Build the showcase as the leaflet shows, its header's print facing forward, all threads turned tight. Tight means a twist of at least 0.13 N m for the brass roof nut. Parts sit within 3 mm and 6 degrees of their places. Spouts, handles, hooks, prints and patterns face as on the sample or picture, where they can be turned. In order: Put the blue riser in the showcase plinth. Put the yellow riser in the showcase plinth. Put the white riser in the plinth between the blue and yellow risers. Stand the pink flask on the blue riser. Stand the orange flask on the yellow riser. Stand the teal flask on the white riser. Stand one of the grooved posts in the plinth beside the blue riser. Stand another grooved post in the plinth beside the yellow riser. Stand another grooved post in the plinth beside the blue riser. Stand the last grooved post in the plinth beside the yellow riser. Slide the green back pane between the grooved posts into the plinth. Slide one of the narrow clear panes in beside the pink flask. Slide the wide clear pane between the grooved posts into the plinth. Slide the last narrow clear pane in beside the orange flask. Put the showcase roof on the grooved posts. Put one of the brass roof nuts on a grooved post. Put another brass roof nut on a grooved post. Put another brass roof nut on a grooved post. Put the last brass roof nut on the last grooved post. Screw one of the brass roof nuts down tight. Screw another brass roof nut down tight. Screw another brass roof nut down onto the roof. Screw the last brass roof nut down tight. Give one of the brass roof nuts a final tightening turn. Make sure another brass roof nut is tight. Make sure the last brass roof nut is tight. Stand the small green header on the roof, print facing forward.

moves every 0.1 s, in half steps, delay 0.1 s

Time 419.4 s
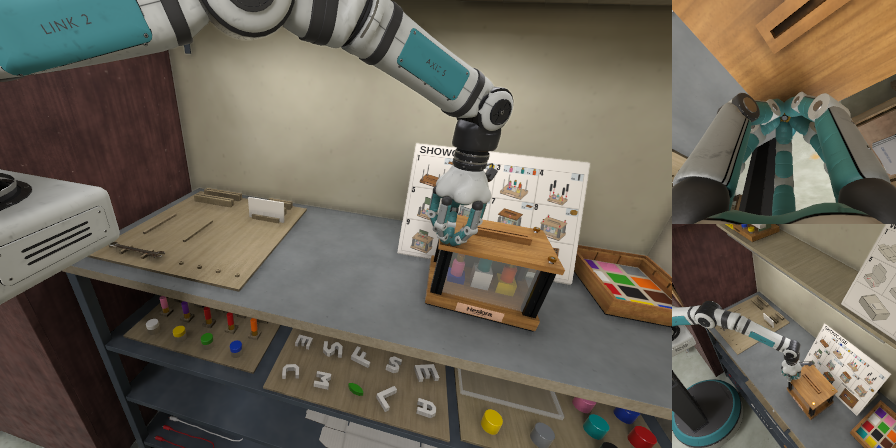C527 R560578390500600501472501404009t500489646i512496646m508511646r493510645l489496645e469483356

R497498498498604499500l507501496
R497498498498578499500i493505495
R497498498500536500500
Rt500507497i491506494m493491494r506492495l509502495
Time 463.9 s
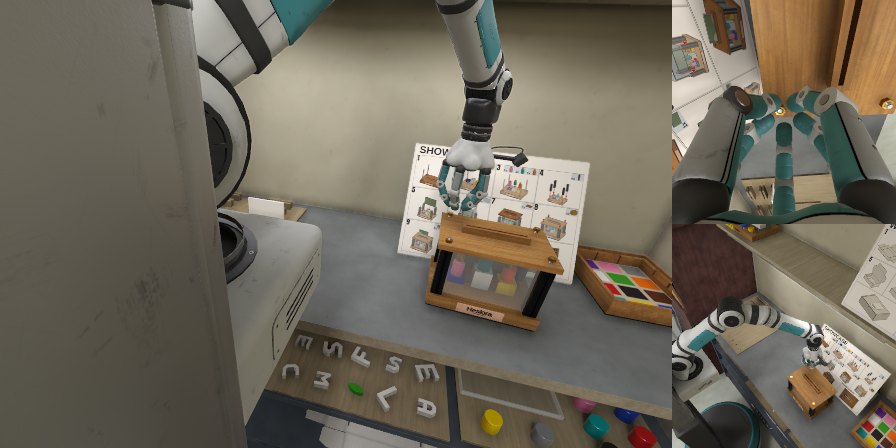C527 R573571420500600500406500467020t500482646i517494646m511515647r489515647l482495647e510458357

R493524503502476501500
R497514498502492501500
hold
hold
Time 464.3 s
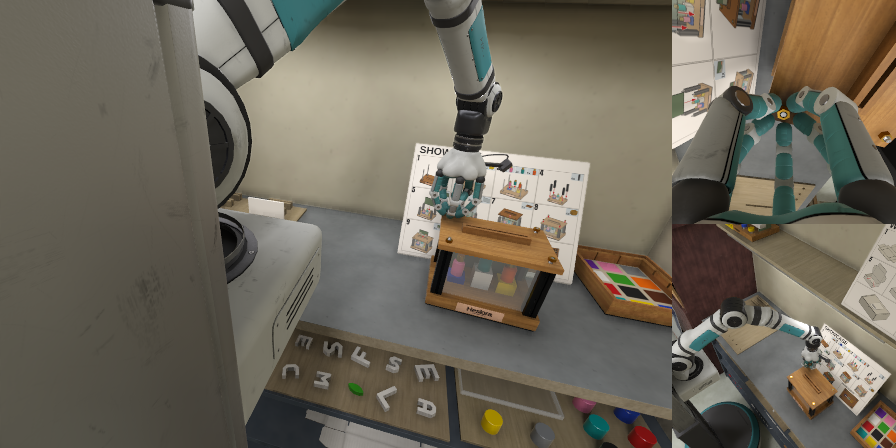C527 R571577421500600500418500443020t500482646i517494646m511515647r489515647l482495647e510460359

hold
R500500500501504498500t500503500i498501500m498497500r502497500l504501500
R500502500501508498500t500505500i496501500m497496500r503496500l505501500
R498502499500516500500t500505500m497496500r503496500l505501500
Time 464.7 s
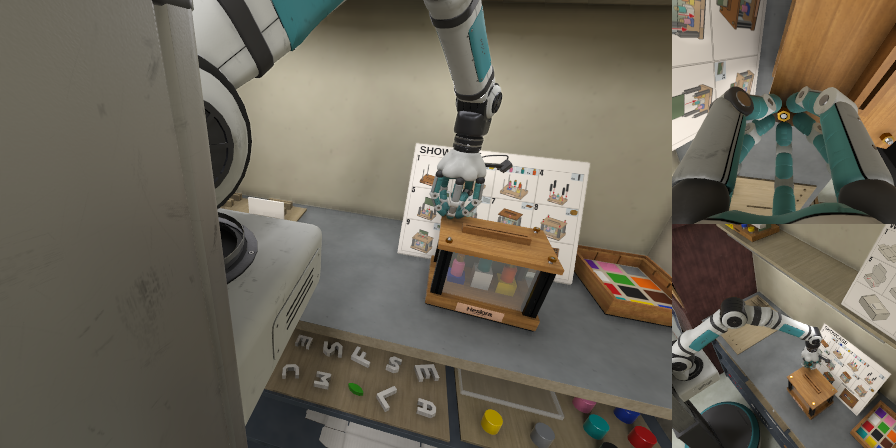C527 R571577421501600501417501445018t500483647i517495646m510514647r490514647l484495647e510460359

R498500499500528500500i496501500
R498500499500558500500t500503498i496501498m497495497r503495497l505502497
R498502499500588500500t500506496i492503495m494492494r505492494l509503494
R498500499500602500500m493492494r505492494l509503494
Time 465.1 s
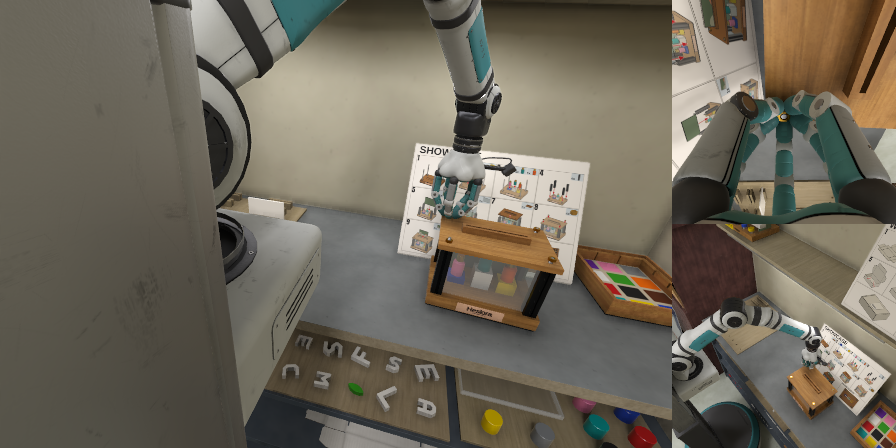C527 R571577421500600500403500475010t500487646i513495646m509510646r493511646l488496646e510461359

R498498499500604500500t500506497i492504495r505492495l509503495
R498498499500604500500t500509495i489505493m490490492r507490493l513504493
R498498499501604498500i488505492m489489491r508489492l514504491
R500498497501604498500
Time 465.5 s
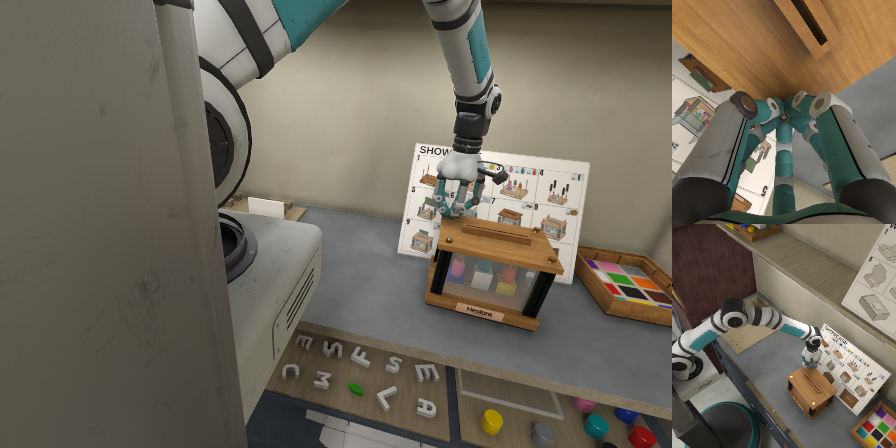C527 R571578421500600500409500542008t500487646i512495645m508509646r493510645l489496646e510461359

R500498497502604501500i489505493m490490492r507490493l512503492
R498498499502606501500
R498498499500606500500
R498498499500604500500
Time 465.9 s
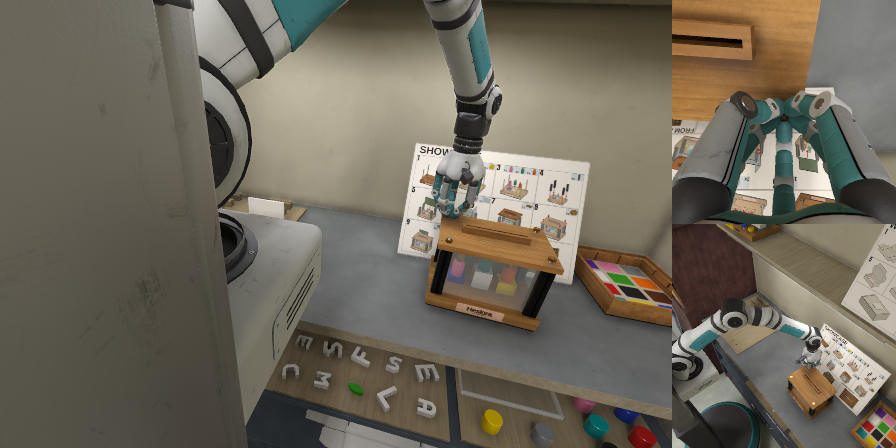C527 R571578422500600500475500597008t500488645i512495645m508510646r493509645l489496645e511461359

R498498499500604500500
R498498499500604500500
R498498499501604498500
R498498499501606498500
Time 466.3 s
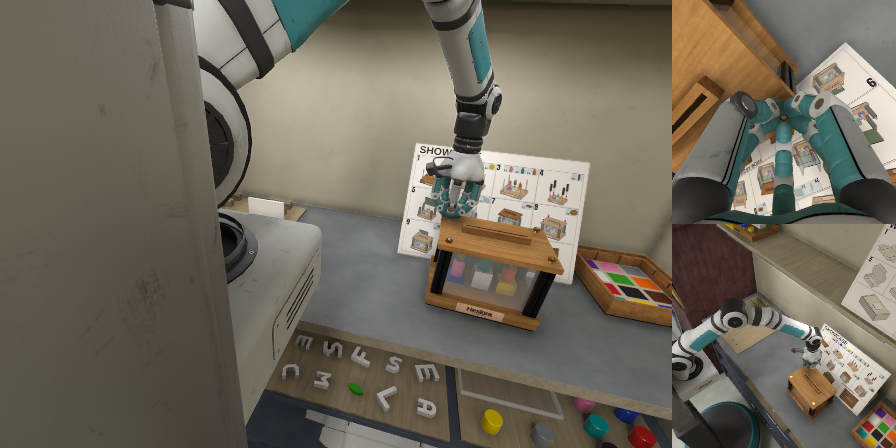C527 R571578421500600500550500586008t500488645i512495645m508509646r493509645l489496645e511461359

R498498499500606500500
R498498499500604500500
R498498499501604498500
R498498499503604500500
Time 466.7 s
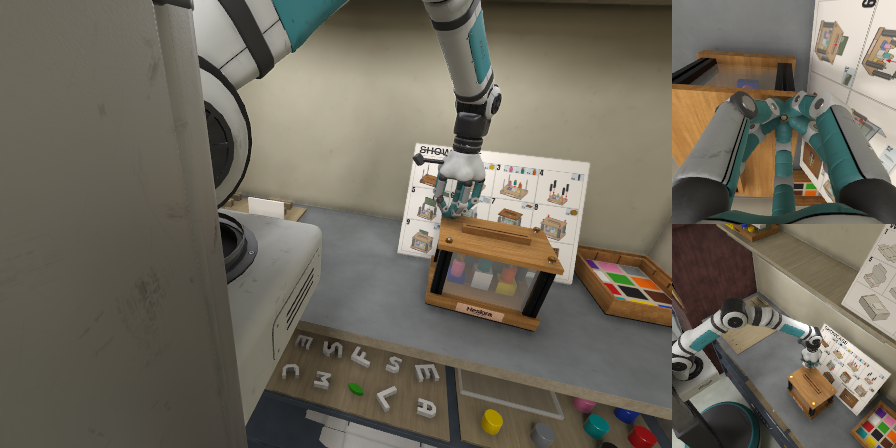C527 R571578421500600500597500525008t500488645i512496645m508509646r493509645l489496645e511461359

R498498499502604501500
R498498499500606500500m490490491r509490492l513504492
R498498499500606500500
R498498499501604498500
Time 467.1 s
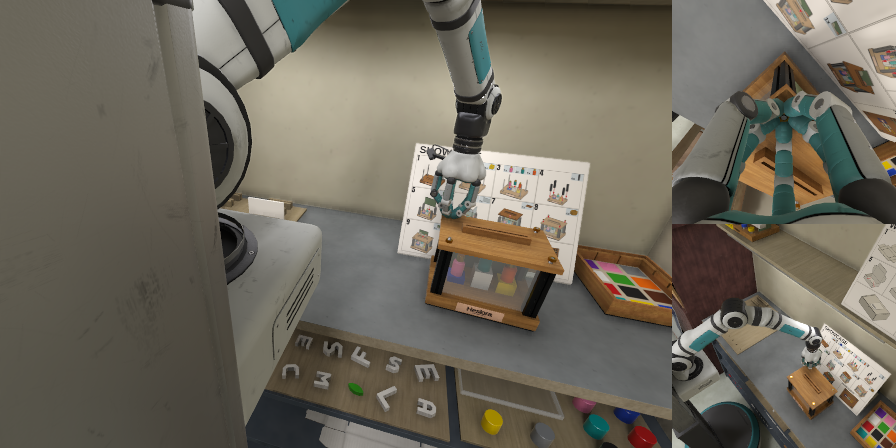C527 R571578421500600500586500449008t500488645i512496645m508510645r493510645l489496645e511461359

R498498499501604498500t500509494i488505492r508489492
R498498499500606500500m489489491
R498498499502606501500l513504492
R498498499501604498500t500511494i486506491m488487490r509487491l515504491
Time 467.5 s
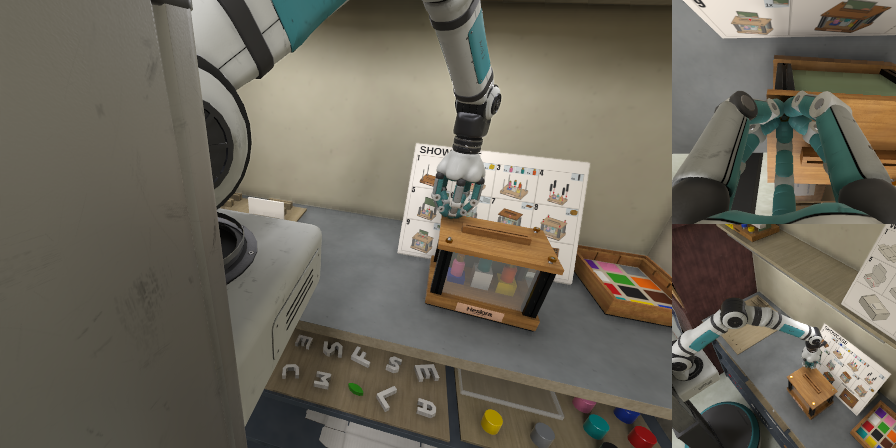C527 R571578421500600500525500403008t500488645i512496645m508510645r494510645l489496645e511461359

R498498499501604498500r509487490l516504490
R498498499500604500500m488487489
R498498499502578501500t500510494i487506492m489488491r508488492l514503492
R498498499500536500500
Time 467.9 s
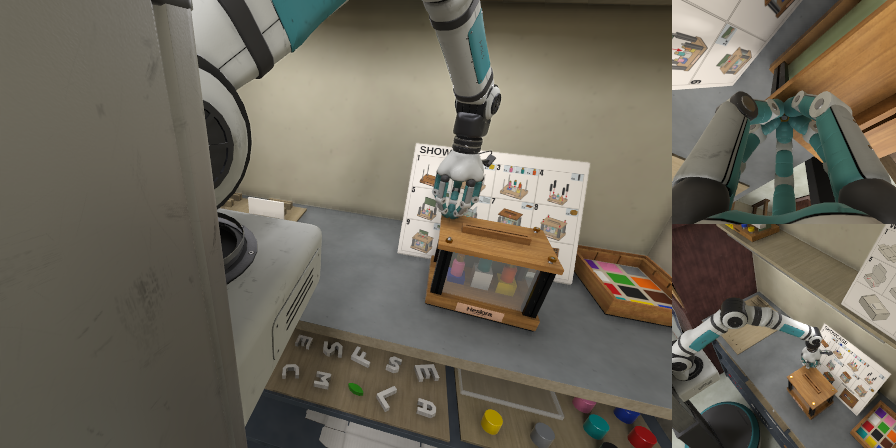C527 R571578421500600500452500413008t500488645i512496645m508510645r494510645l489496645e510461359

Rt500509494i488506492m489489491r508489492l513503492
hold
Rt500508495i489505493m490490492r507490493l511503493
R498496499501498498500t500504498i494502497m495495497r503495497l506501497
R498494499501496498500t500500501i499500500m500499500r500500501l500501500
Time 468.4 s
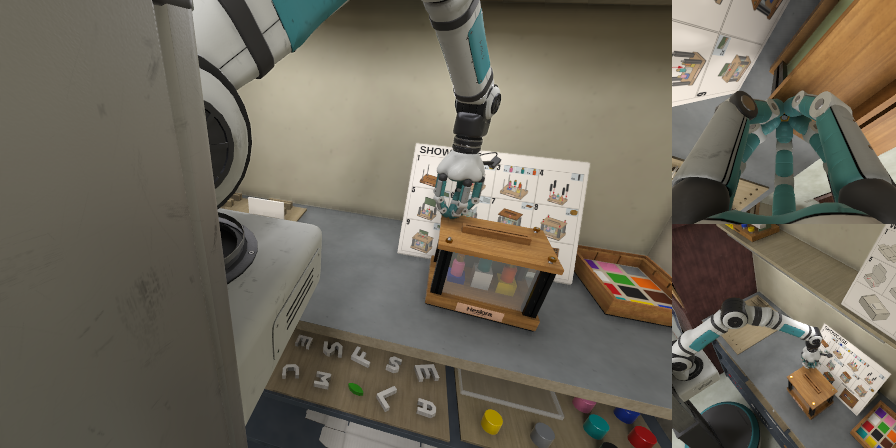C527 R571578421500600499444500417008t500488645i512496645m508510646r494510646l489496645e511461359

R498494499502488501500t500499500i501500500m501500500r500501500l499500500
R500492497502480501500m501500499r500501499
R500494497500456500500t500499499i501500499m500500499r500500499l499500499
R498496499500422500500t500498499m500501499r499501499l499499499
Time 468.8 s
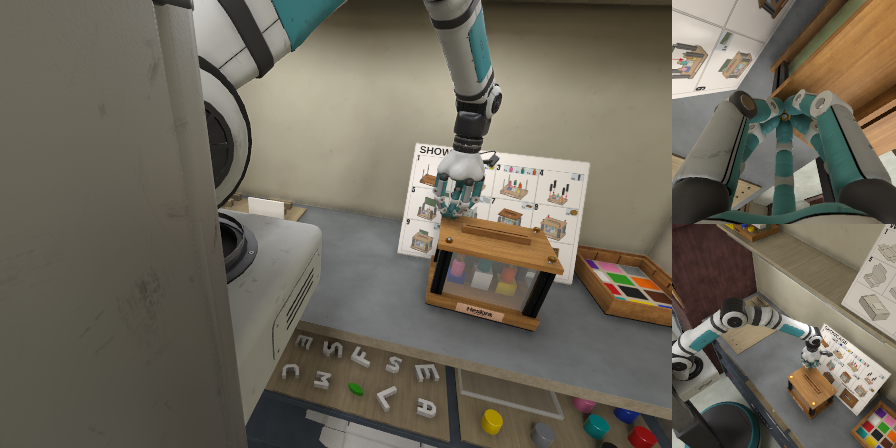C527 R571577421500600500452500412012t500486646i514495646m509511646r492511646l488496646e510460359

R498498499500402500500t500497500i502499500m501502500r498502500l497499500
R500498497500396500500t500498500
R500498497500396500500m501502500r498502500l497499500
R498498499500396500500t500498501i502500501m501502501r498502501l497499501
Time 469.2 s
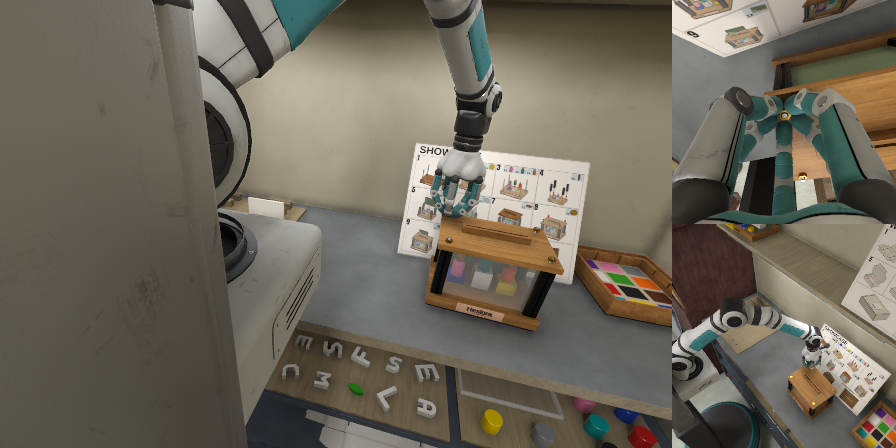C527 R571577422500600500517500401015t500484645i515495645m510512646r491513646l486495645e510460359

R498498499500396500500i502500501m501502501
R498498499500396500500t500498501i502500501
R500498497500396500500
R500498497500396500500l499500500
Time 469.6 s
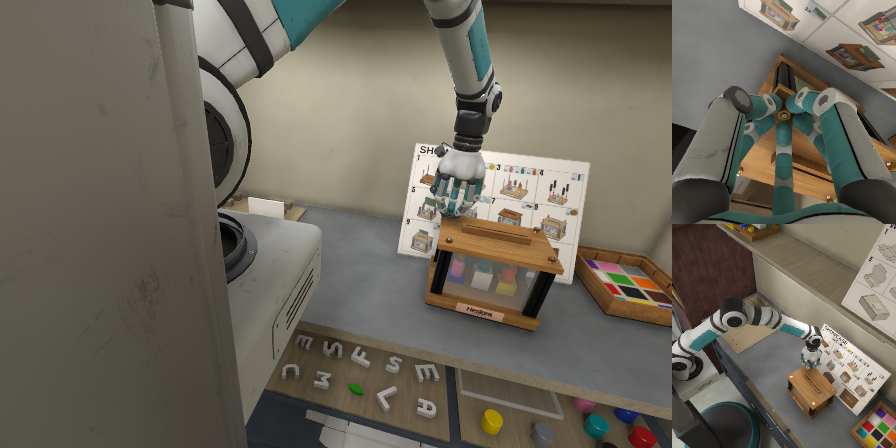C527 R571577422500600500575500434019t500482646i516494646m511514646r489514646l483494646e510460359

R500498497500396500500r500501500
R498498499500394500500
R498498499500394500500
R498498499500396500500
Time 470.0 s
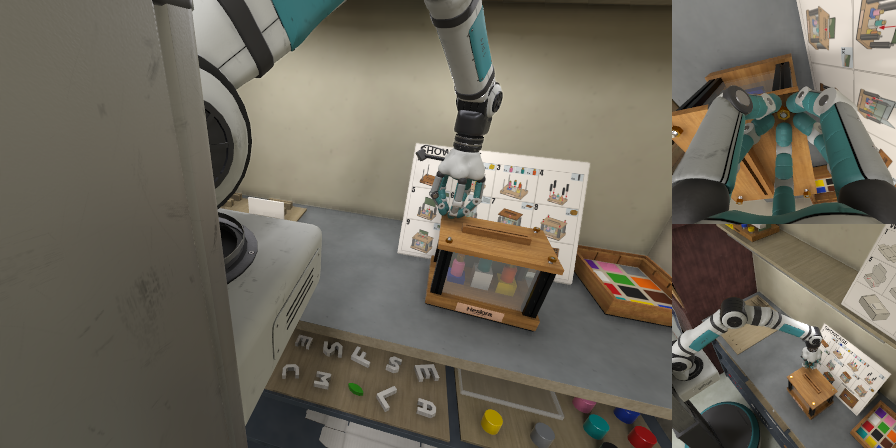C527 R571577421500600500599500517020t500482646i517494646m511514647r489515647l482494646e510460359

R498498499500396500500
R500498497498396499500
R500498497498396499500
R498498499500396500500
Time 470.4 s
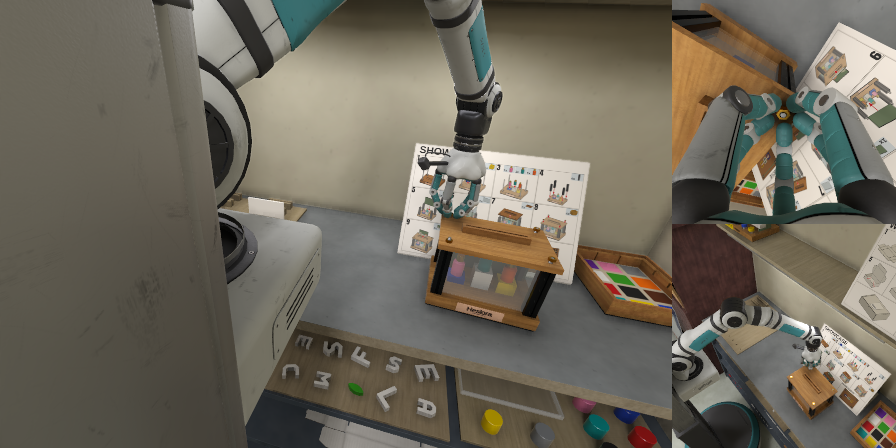C527 R571577421500600500558500581020t500482646i517494646m511514647r489515647l482494646e510460359

R498498499500396500500
R497498498500396500500
R497498498500396500500
R500498497500396500500
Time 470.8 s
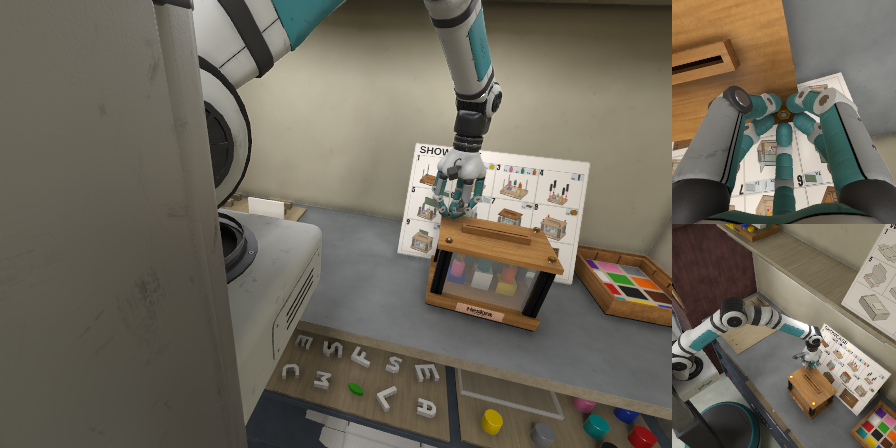C527 R571577422500600500484500599020t500482646i517494646m511514647r489515647l482494646e510460359

R500498497500396500500
R498498499500394500500
R498498499500394500500t500499500
R498498499498396499500i501500500
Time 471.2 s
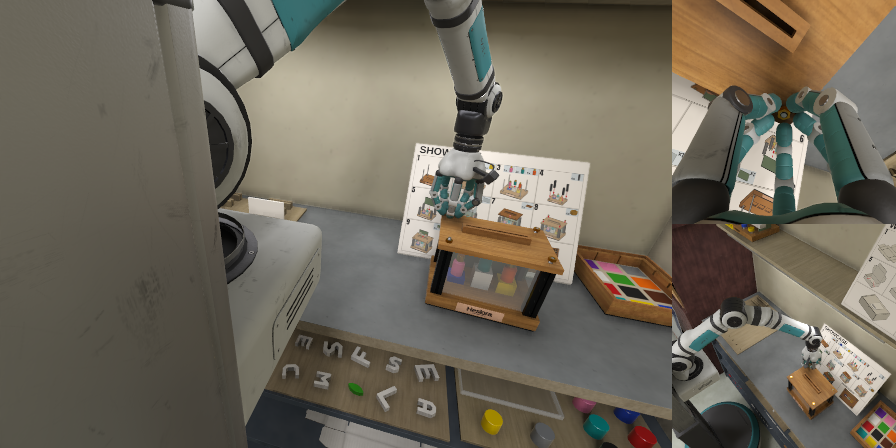C527 R571577422500600500418500558020t500482646i517494646m511514647r489515647l482494646e510460359

R500498497498396499500
R498498499500396500500
R500498497500396500500
R500498497500408500500
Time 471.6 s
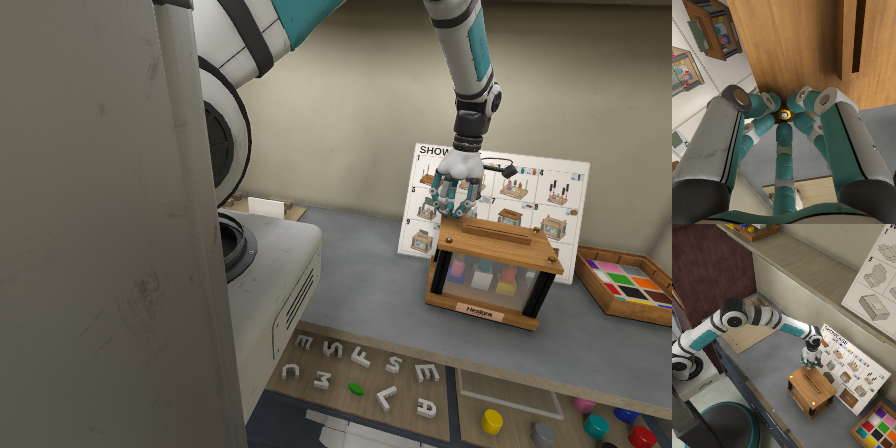C527 R571577422500600500401500483021t500481646i518494646m511514647r489515647l482494646e510460359

R498498499500448500500
R498498499500484500500
hold
hold
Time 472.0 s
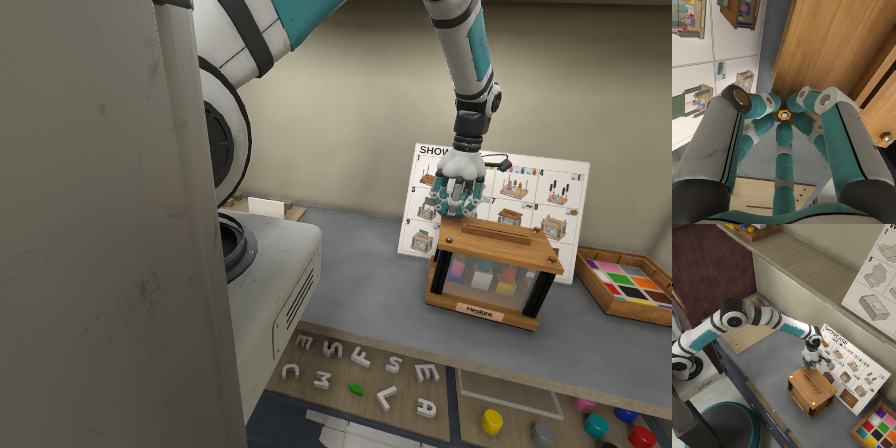C527 R571577422500600500417500444021t500481646i518494646m511514647r489515647l482494646e510461359

hold
hold
R500498497
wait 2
R500502497500502500500r500499500
R500504497502508501500t500504500i497501500m497497500r502497500l503501500
R498502499502516501500i496501500m497496500r503496500l504501500
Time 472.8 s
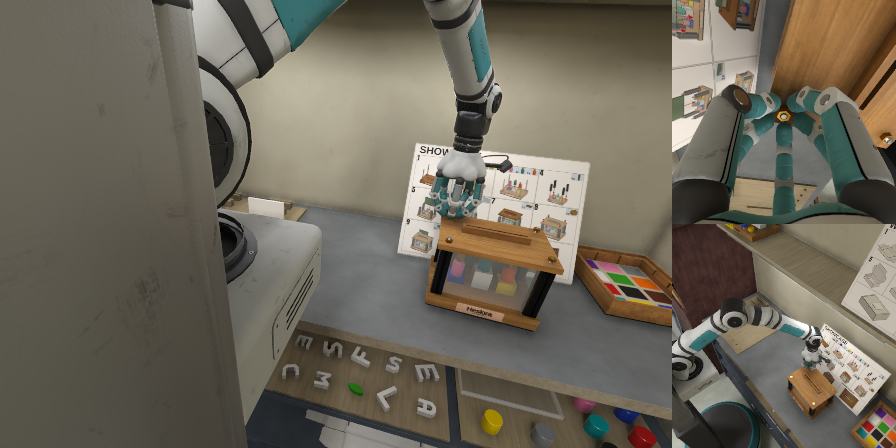C527 R571577421500600500416500445021t500481646i518494646m511514647r489515647l482494646e510461359

R498502499500526500500t500504500m497496500r503496500
R498502499500556500500m499499500r501498500
R498502499501588498500t500505497i493502496m495494496r504494496l507502496
R498502499501602498500t500510494i486505491m490488491r508487491l515505491
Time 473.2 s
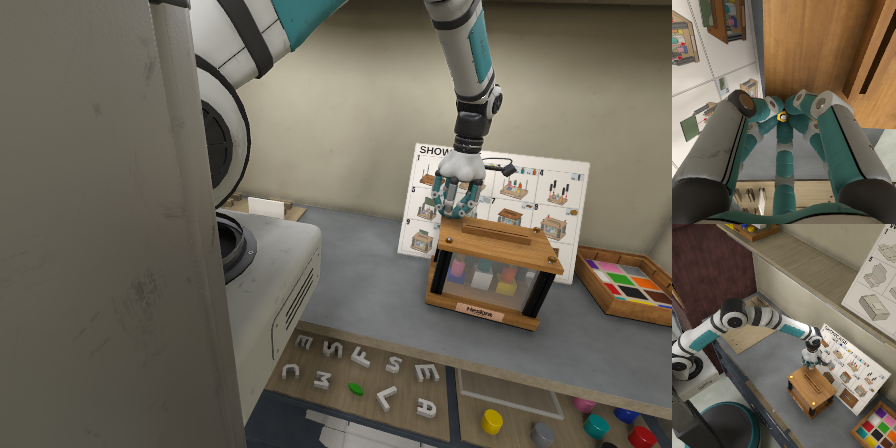C527 R571577421500600500403500475011t500485646i514495646m509510646r493512646l486495646e511461359

R498500499500606500500t500513492i482506488m488485487r510483487l518506488
R501500498500606500500t500513492i482506488m487484486r511482486l519507487
R501498498500604500500t500513492i482507488m486484486r511482486
R501498498500604500500l519507486
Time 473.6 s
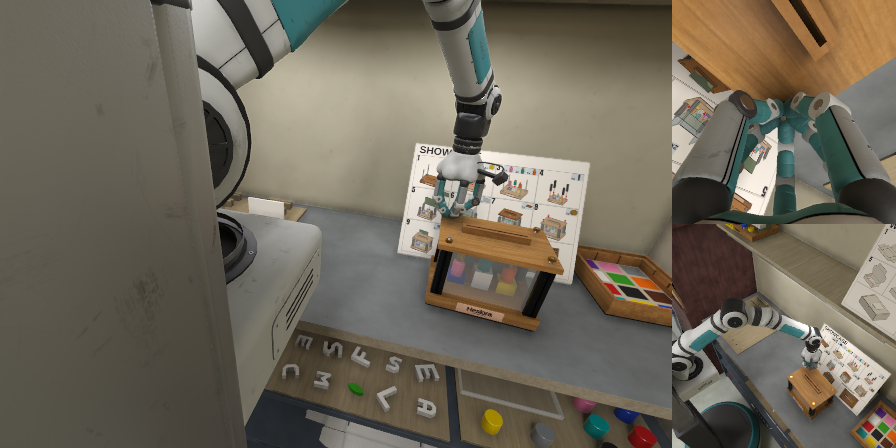C527 R571578421500600500409500542007t500488644i510496644m508508645r495511645l488496645e511461359

R501498498500606500500m485487487r509481486
R501498498501606498500r507481487
R501498498501604498500
R501498498500604500500i484507489r505480488l519507487
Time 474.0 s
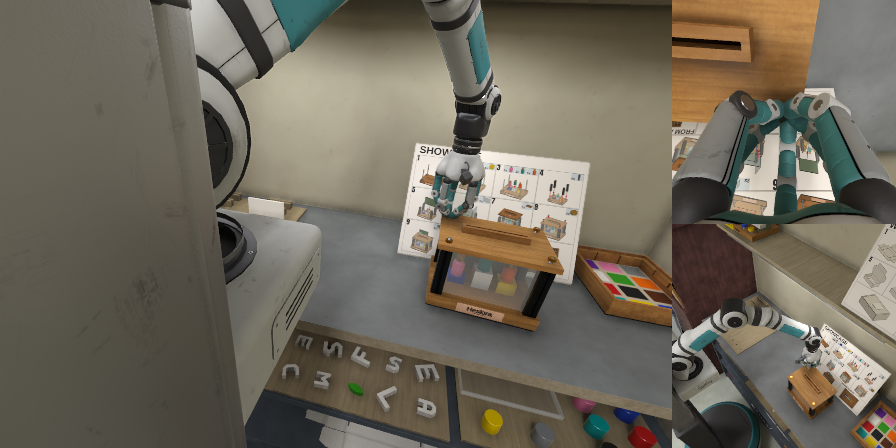C527 R571578421501600500475500597006t500489644i510496644m508507644r498511644l489496644e511461359

R501498498500604500500
R501498498500604500500
R501498498503604500500m485488487r504480487
R501498496503604500500
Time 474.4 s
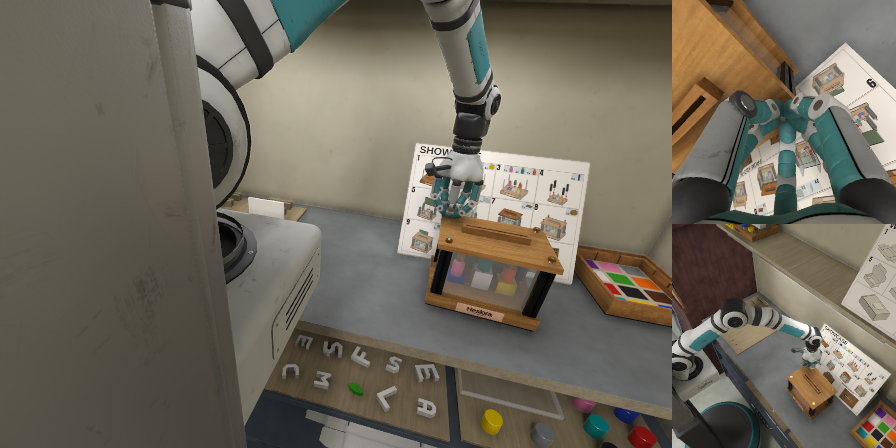C527 R571578422500600500550500586006t500489644i510496644m508507644r497511644l488496645e511461359

R501498496500606500500
R501498496499606502500m485488488r504479488l518508487
R501498496500604500500
R501498496500604500500
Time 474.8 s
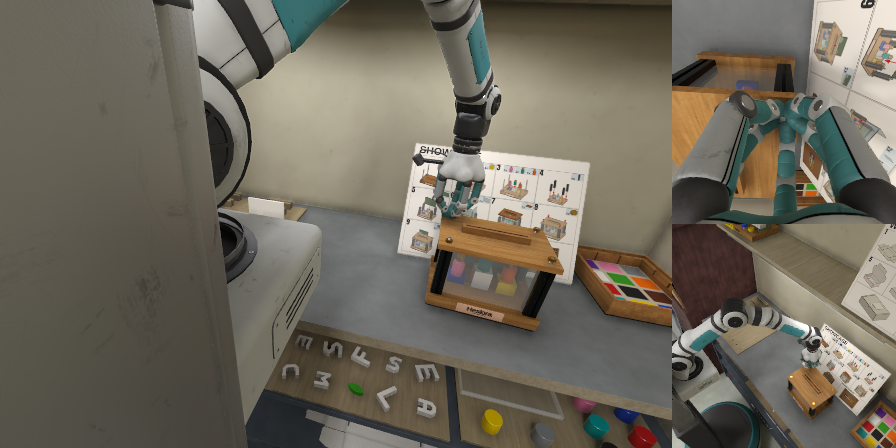C527 R571578422500600500597500525006t500488644i510497644m508507644r497511645l488495645e511461359

R499498494500604500500i485506489r503479487
R499498494500604500500
R498498496501604498500
R498498496501606498500
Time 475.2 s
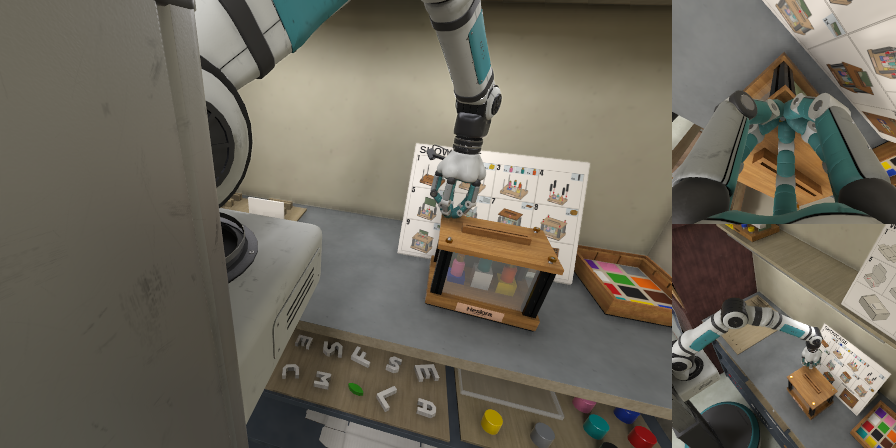C527 R571578422500600500586500450006t500488644i510497644m507507644r496511645l488495645e511461359

R498498496502606501500
R496498495502604501500i487505491r504478486l520511485
R495500497500604500500t500511493i491503494m488488489l519513485
R496506499499604502500t500507496i487504492m492487490r511487489l516508489
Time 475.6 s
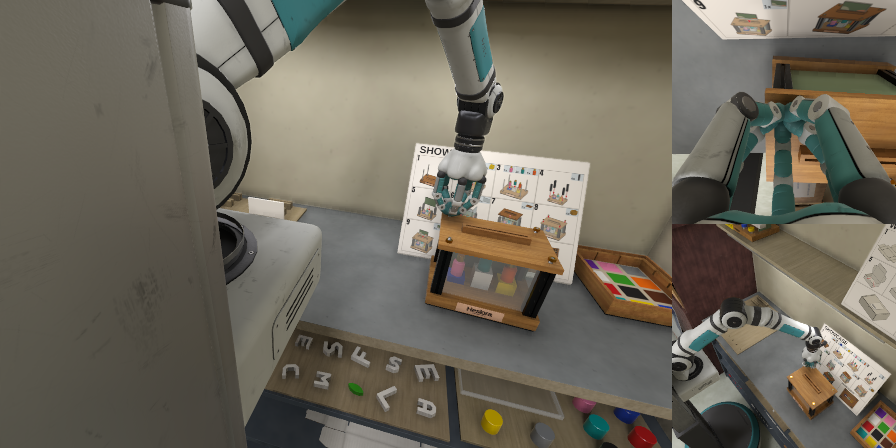C527 R571577421501600501525501403001t500492642i507498642m503507643r493507644l490494644e511460359

R496506499500604500500t500508495i486504490m492486489r512487488l517508488
R498508499500604500500r513487488l517508488
R498506499500578500500
R498506499500536500500r512487488
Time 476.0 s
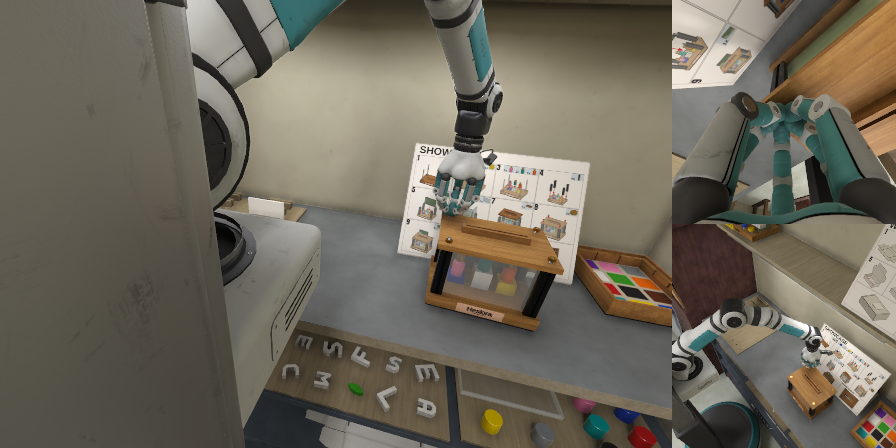C527 R571577421500600500451500413001t500492643i508498642m503507643r493506644l490495644e511461359

Rt500496504i507497504m505504503r499506503l495500503
Rt500498501i499499500m500497499r504499499l503502498
Rt500502499i494501497m497493496r507494496l508504495
R498504499500496500500t500503498i493501497m496493496r506494496l508504495
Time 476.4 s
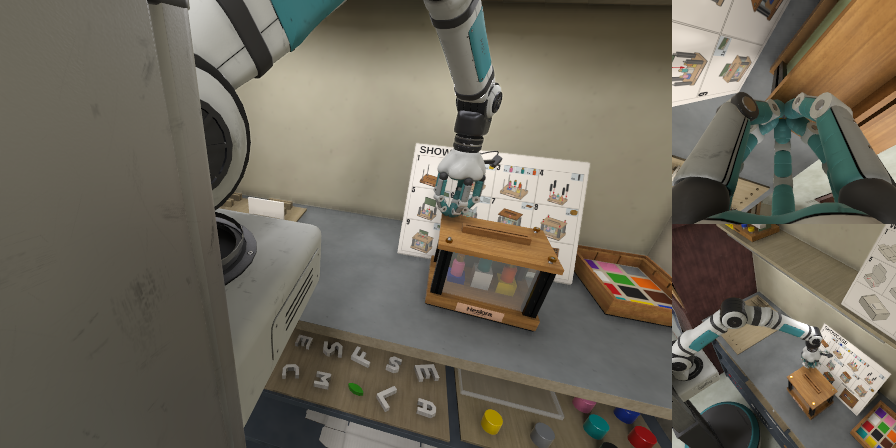C527 R571577421500600500444500417006t500489645i511497644m505509645r492508645l488495645e510461359

R498502499500494500500t500498500i500499500m501499499r501500499l502502499
R498502499500488500500t500493502i506498503m505505502r497506502l495499502
R500500497500480500500t500492502i508497503m506507502r496508502l493499502
R500498497500454500500m505506502r496507502
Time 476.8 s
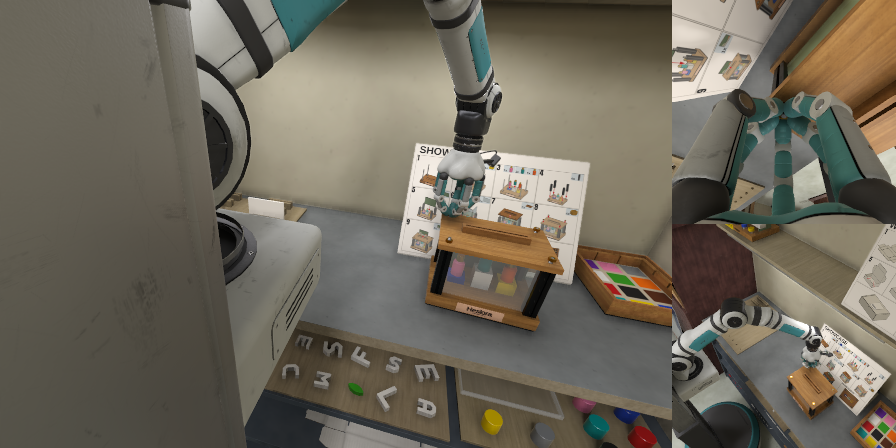C527 R571577421500600500449500414012t500485646i513496645m508511645r492510645l487495646e510461359

R500496497500420500500
R497496498500400500500
R498496499500396500500
R498498499500396500500
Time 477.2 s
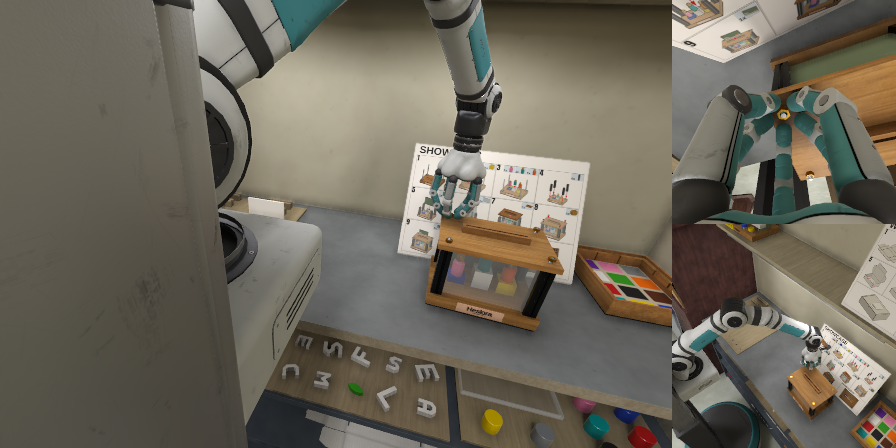C527 R571577421500600500497500400022t500481646i518494647m511516647r488516647l482494647e510460359

R500500497500396500500r501499500
R500498497500396500500
R500498497500396500500
R498498499500396500500
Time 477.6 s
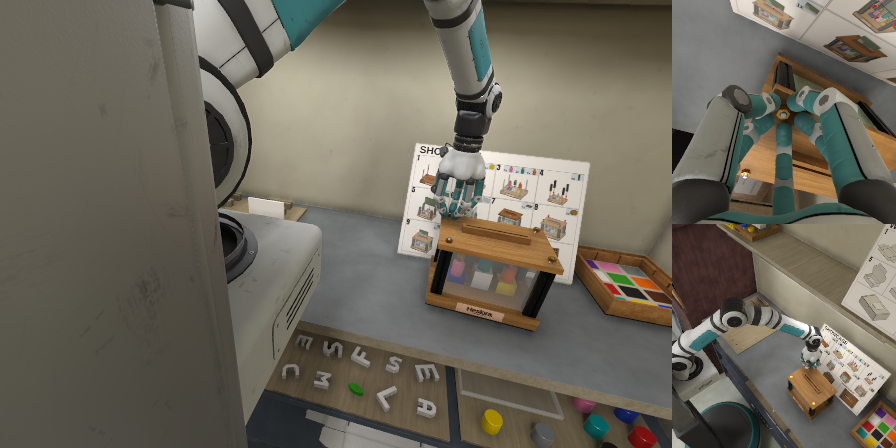C527 R571577421501600500575499434022t500481646i518494647m511516647r489515647l482494647e510460359

R498498499500396500500
R498498499500396500500
R498498496499394502500
R498498496499394502500
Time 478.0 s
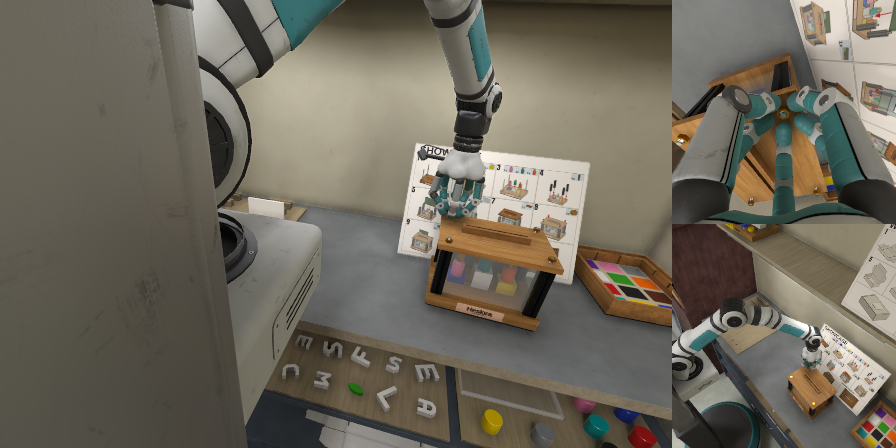C527 R571577422501600500600499496022t500481647i518494647m511516647r489515647l482494647e510460359

R498498499500396500500
R498498499500396500500
R498498499500396500500
R498498499500396500500
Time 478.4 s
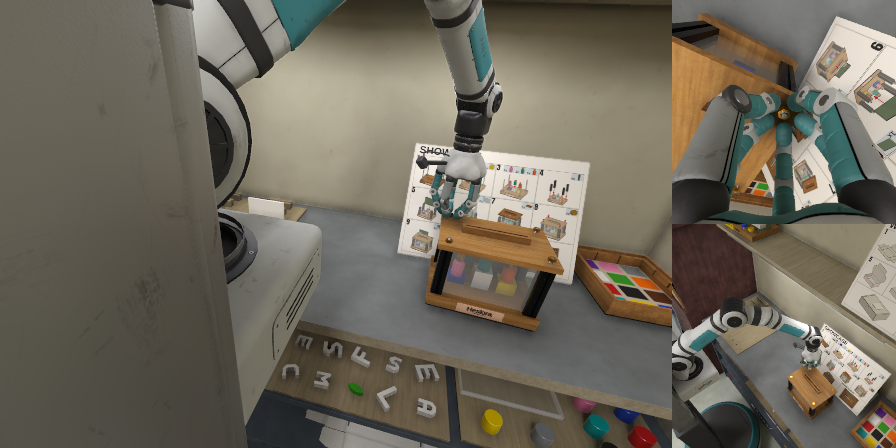C527 R571577421500600500573500569022t500481646i518494647m511516647r489515647l482494647e510460359

R500498497500396500500
R500498497500396500500
R498498499500396500500
R498498499500396500500
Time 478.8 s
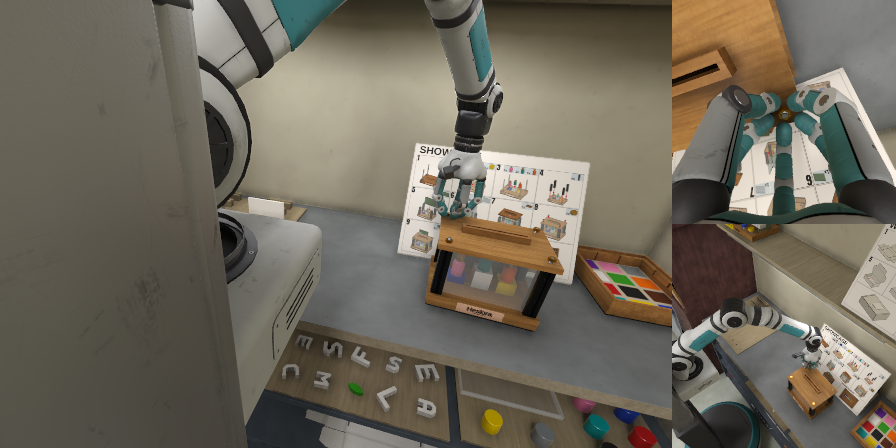C527 R571577421500600500493500600022t500481646i518494647m511516647r489515647l482494647e510460359

R498498499501396498500
R500498497501396498500
R500498497500394500500
R498498499498394499500
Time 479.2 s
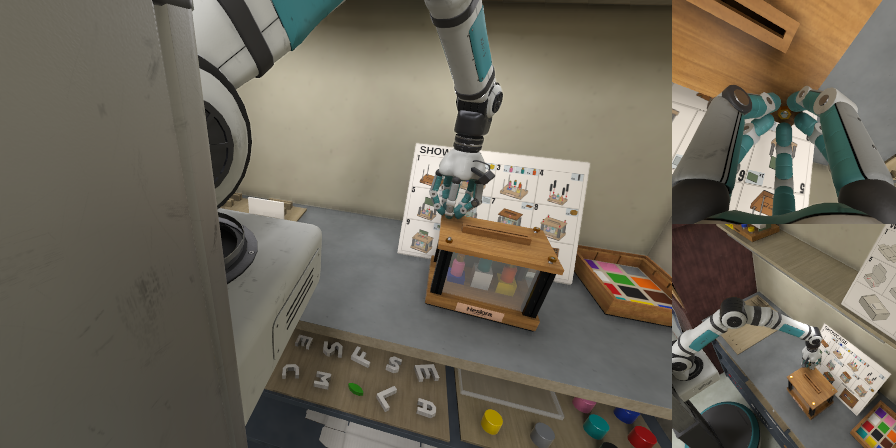C527 R571577421500600501425500566022t500481646i518494647m511516647r489515647l482494647e510460359

R498498499498396499500
R498498499500396500500
R500498497500396500500
R500498497500396500500
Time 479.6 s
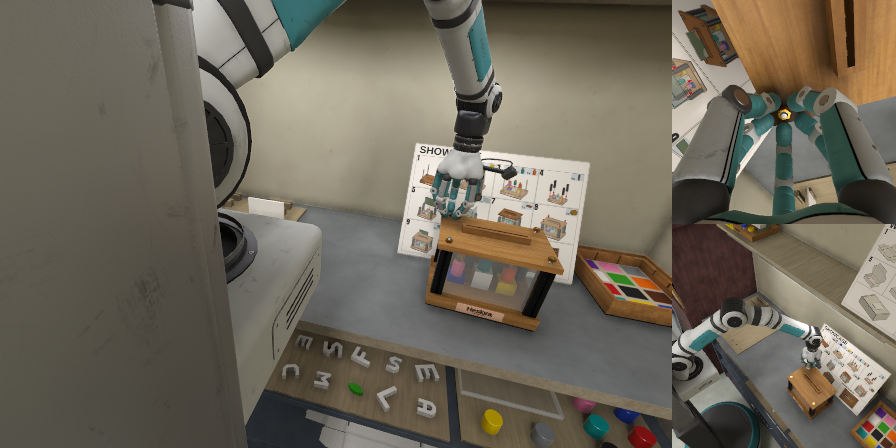C527 R571577421500600500400500503022t500481646i518494647m511516647r489515647l482494647e510460359

R498498499500408500500
R498498499500448500500
R498498499500484500500
hold
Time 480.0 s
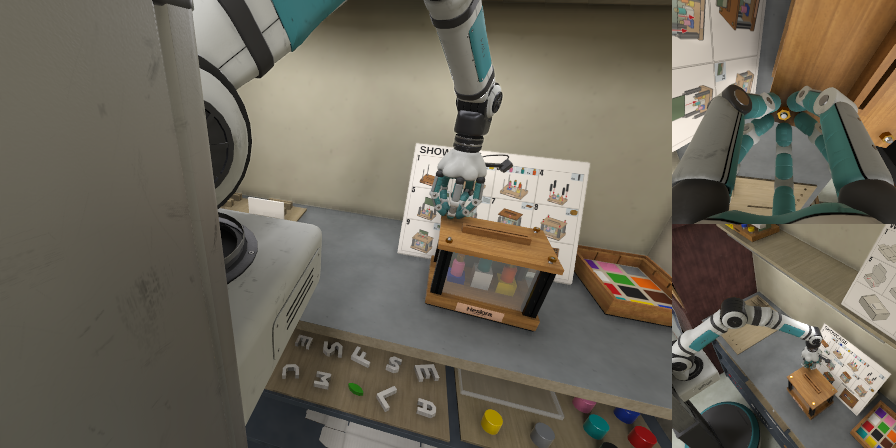C527 R571577421500600500417500444022t500481646i518494647m511516647r489515647l482494647e510461359

hold
R500500497500504500500t500502500i497501500m498498500r501498500l503501500
R497504498500508500500t500505500i494502500m497496500r503496500l505501500
R497504498501514498500m497496500r503496500
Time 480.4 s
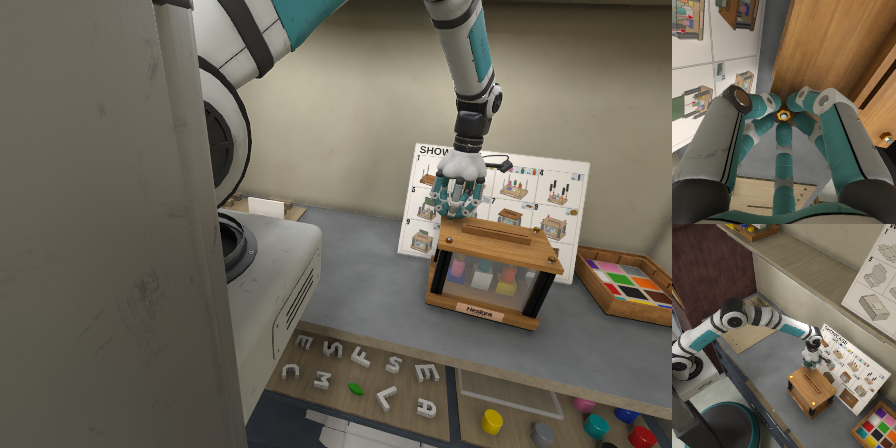C527 R571577421500600500417500445021t500481647i518494647m511515647r489515647l482494647e511461359

R497502498500526500500t500505500m497496500l504501500
R498502499502558501500t500505498i492503496m495494496r505494496l508502496
R498504499502588501500t500508495i487505492m492489492r508489492l513504492
R497502498500602500500i489504493m494491493r506490493l510503493
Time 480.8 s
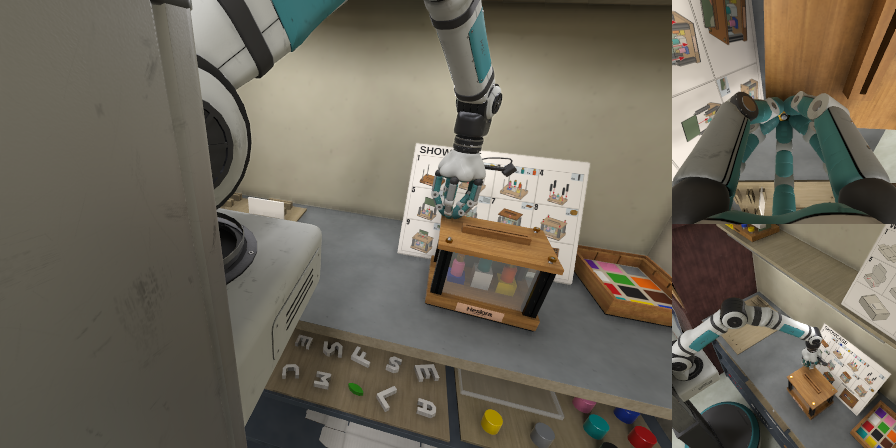C527 R571577421500600501403500474010t500487646i512495646m508511646r493511646l488496646e511461359

R497502498500606500500t500505497i490504494m494492495r505491495l509502495
R498500499500606500500t500506497i488505493m493491494r507490494l511503494
R498500499502606501500t500509495i486507491m491489492r508488491l514504492
R498500499502606501500
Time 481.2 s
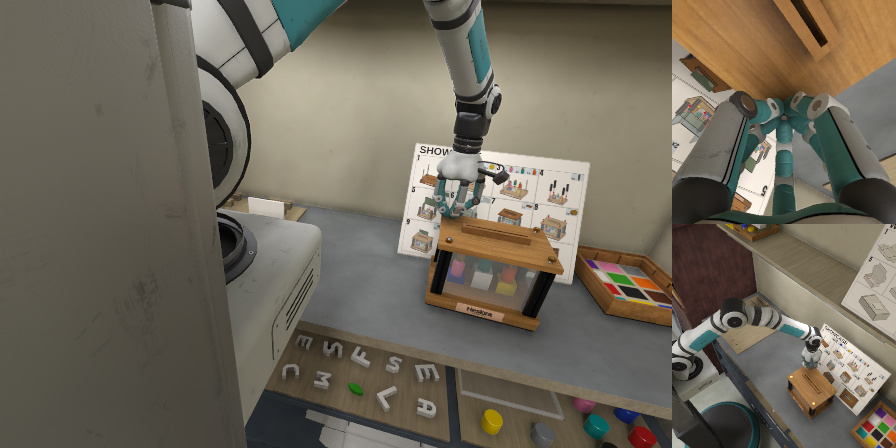C527 R571578421501600500413500550008t500488645i511495646m507510646r493510646l489496645e510461359

R500500497500606500500t500508495m492490492r508489492l513503492
R500502497500606500500i487506492r507490493l512503493
R498502499500604500500
R498500499500604500500
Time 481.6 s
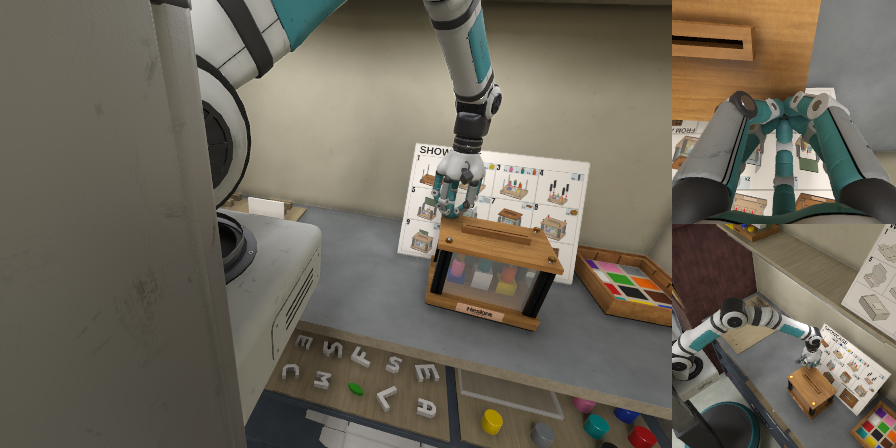C527 R571578421501600500475500597007t500488645i511495646m507510645r493510645l489496645e511461359

R498500499502606501500i486507491r507489492l513503492
R500502497502606501500
R500500497500604500500
R500500497500604500500
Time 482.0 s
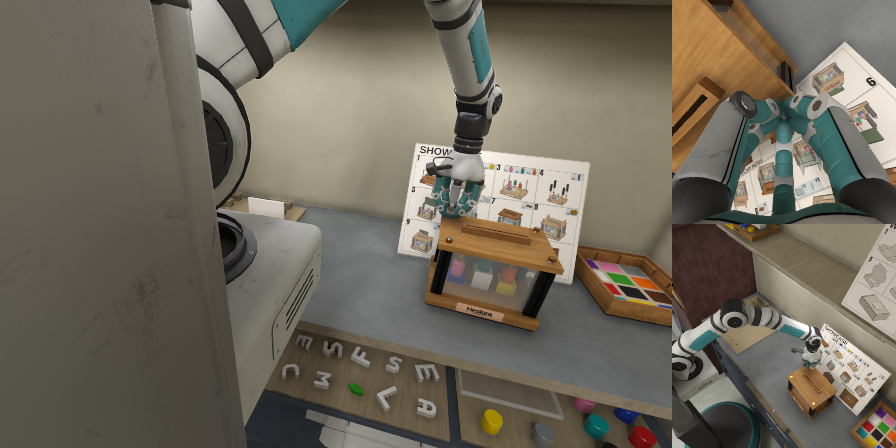C527 R571578421500600500551500586007t500488645i511495646m507510645r493509645l489496645e511461359

R498502499500606500500i485507490m493489493r508488492l514504492
R500502497500606500500
R500502497500604500500
R498502499500604500500
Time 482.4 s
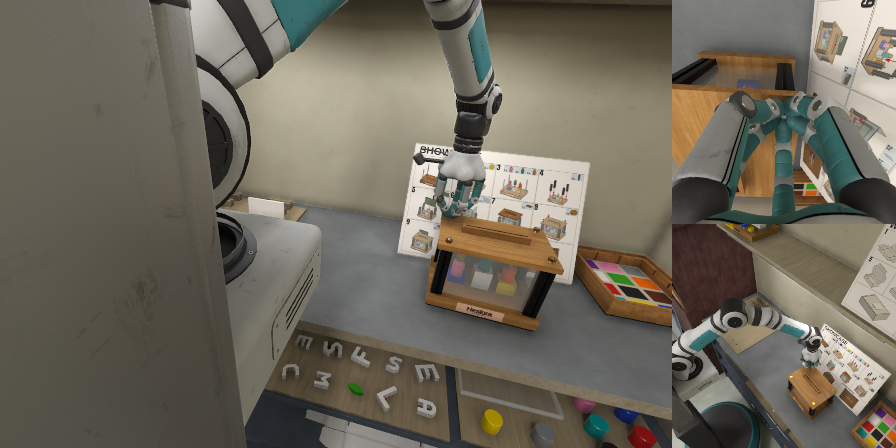C527 R571577421500600500597500525003t500489644i510496645m505508644r495507644l490497645e511461359

R497508498500606500500t500503499i491503495m496494496r505495496l508502495
R497508498500606500500t500503499i490504494m495494495r506494495l510503494
R497508498500604500500t500504498i489504493m495493494r506493494l511503493
R497508498500604500500i490504494m495493495r506494495l510502494
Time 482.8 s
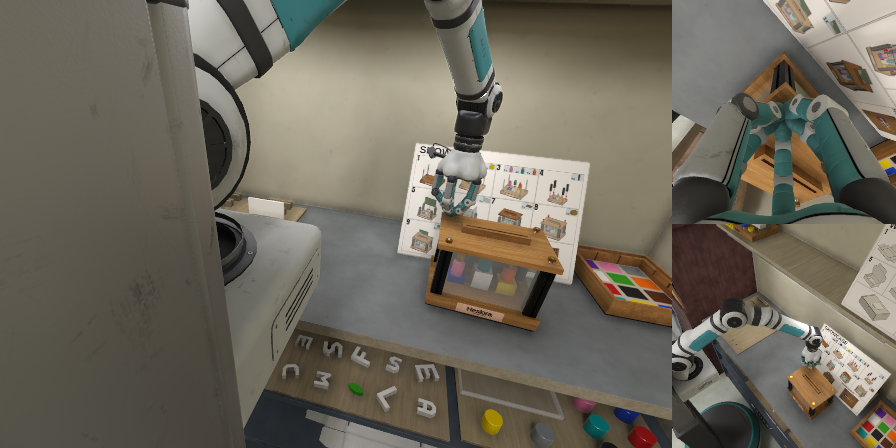C527 R571577421500600500586500449000t500492643i509497644m505507644r494506644l491498644e511461359

R498508499500604500500t500502498m495494495l509502494
R498508499500606500500t500502499i491503495r505495496l508502495
R498508499501606498500t500494504i503498502m502504503r498505503l496499502
R498508499501604498500t500497502i498500499m499500500r501500500l502501499
